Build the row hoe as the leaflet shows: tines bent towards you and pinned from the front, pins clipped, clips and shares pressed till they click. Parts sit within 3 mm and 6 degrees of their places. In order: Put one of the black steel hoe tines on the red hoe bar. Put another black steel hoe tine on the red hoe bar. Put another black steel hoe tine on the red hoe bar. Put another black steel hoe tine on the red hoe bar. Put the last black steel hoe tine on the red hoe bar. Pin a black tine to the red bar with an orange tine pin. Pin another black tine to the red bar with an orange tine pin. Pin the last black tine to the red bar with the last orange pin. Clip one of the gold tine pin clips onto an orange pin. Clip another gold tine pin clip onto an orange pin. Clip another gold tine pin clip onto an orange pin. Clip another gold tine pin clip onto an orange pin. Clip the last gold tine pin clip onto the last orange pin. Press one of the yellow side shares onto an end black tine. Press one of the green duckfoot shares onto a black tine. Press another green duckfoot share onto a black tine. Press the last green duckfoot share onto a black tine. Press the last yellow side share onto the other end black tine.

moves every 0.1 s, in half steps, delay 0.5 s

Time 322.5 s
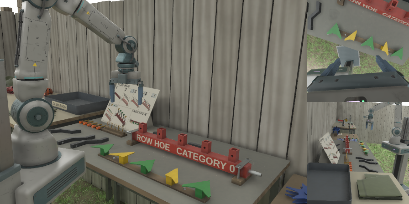C511 R474553523500600501596500471110e411456476

hold
B502500504
B506500514
B512500529
R499500503 B517501544
B522501556
R499500503 B526502564
B529502570
B530502573
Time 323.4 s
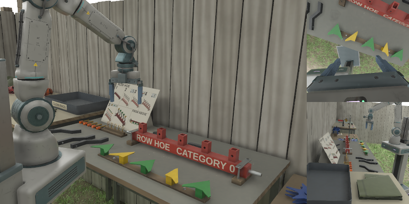C511 R473553526500600501596500473110e411456477

B530502573
B529502571
B527502565
B524502556
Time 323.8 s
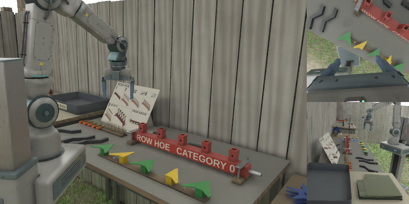C511 R463553545500600501599500488110e409456487

R499500498 B519501545
B514501533
B508501520
R502500499 B503501506
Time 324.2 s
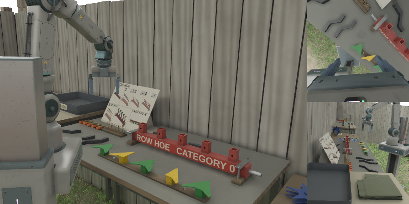C511 R441553573500600501599500513110e404456502

R504500499 B500500493
B500500483
B500500473
R500500500 B501500464
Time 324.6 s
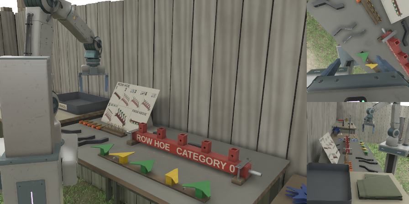C511 R427553585500600501597500525110e398456511

B502500455
R502500499 B502500447
B502500439
B502500433
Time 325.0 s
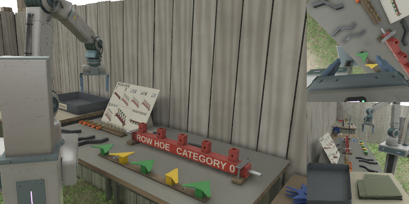C511 R430553585500600501597500523110e398456512

B502500428
B502500424
B502500420
B503500418
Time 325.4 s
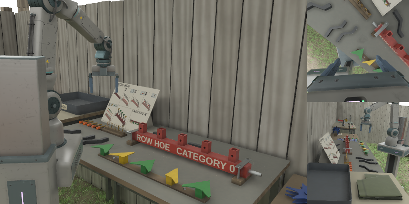C511 R443553580500600501600500509110e402456512

B503500418
B503500420
B502500422
B502500425
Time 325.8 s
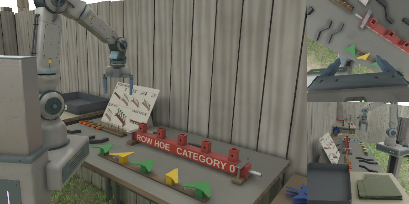C511 R462553568500600501599500487110e407456512

B502500429
B502500435
B502500443
B502500451
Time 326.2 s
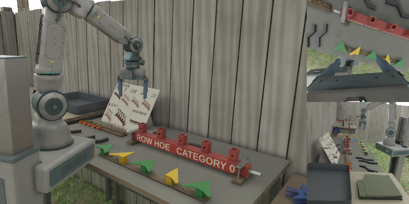C511 R480553551500600501593500463110e412456510

B502501459
B501501468
B501501478
B500501489
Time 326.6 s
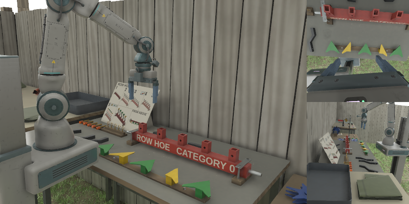C511 R491553534500600500583500445110e417456507

R499500503
hold
hold
hold
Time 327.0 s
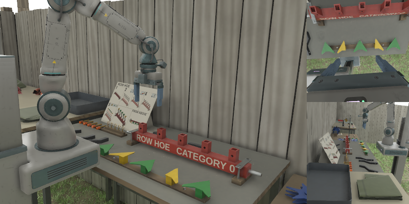C511 R496553523500600500576500435110e419456505

hold
hold
R486510514497504503500 B500500500
R470520528496508508500
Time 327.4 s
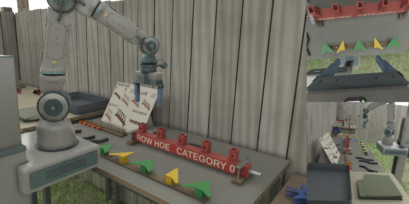C511 R496553522501600500576500434110e419456504

R453532547494510513500
R440540558491514516494
R432548565489516517500
R429550569490516519493
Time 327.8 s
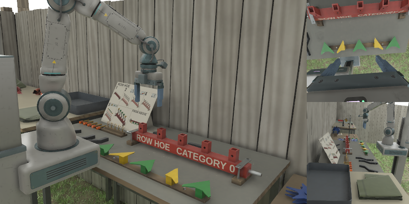C511 R496553522500600500575500434110e419456504

R429550569490518519500
R429550569490518519489
R429552569491518521500
R429552569489518521486
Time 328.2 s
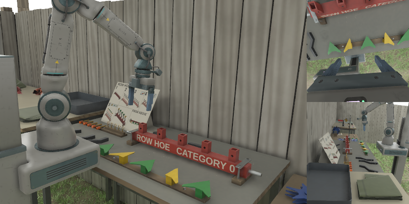C511 R485561533490599495569503427104e422456507

R432552570489518521500
R430552571491520521489
R430550571491520521500
R430548571490518519493
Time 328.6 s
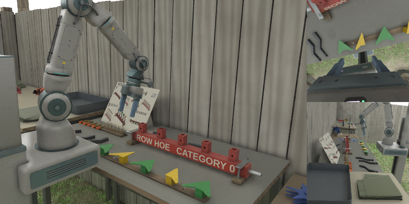C511 R470572548475596489558506419086e429458514

R429546573490516519500
R429546573492516518497
R428544571492518518500
R428542571493518515500
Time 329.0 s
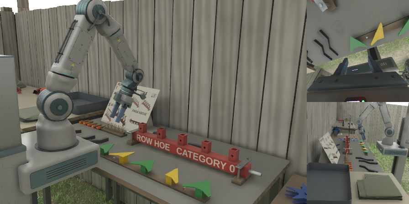C511 R454584563459590486544506411061e440464526

R427540574493516515500
R429540573493514515500e522558560
R436548564494512513500
R448552551495510510500
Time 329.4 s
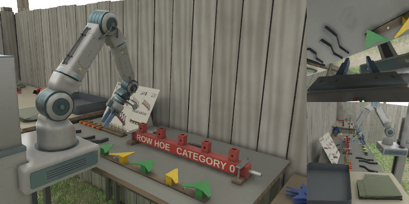C511 R438594579445582485532504405051e449473540

R469548533498506507500
R490540512
R498526501501502502500
R500512500
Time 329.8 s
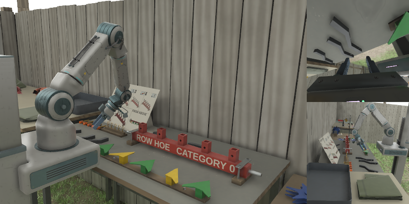C511 R423603595434574486521501402051e453485554

R501504502
R502502499
hold
hold
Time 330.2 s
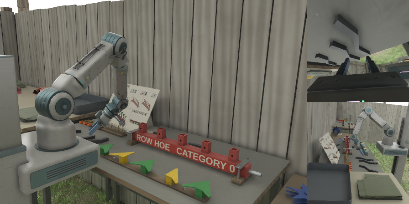C511 R417613601430571487518500402051e456496563

R500500500
hold
hold
R496512500
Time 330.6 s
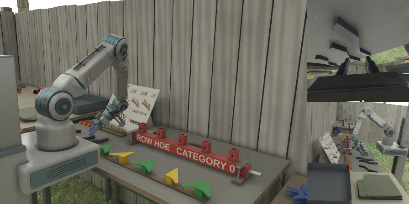C511 R417614601430570488517500401051e457497564

R493526498
R493538498
R496542500
R497536499
R500526500501500497500
R500514500
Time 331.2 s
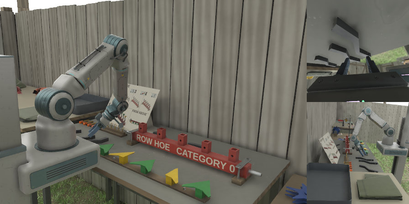C511 R416616601430570488517500401051e457498564

hold
hold
hold
R500500500500500500460
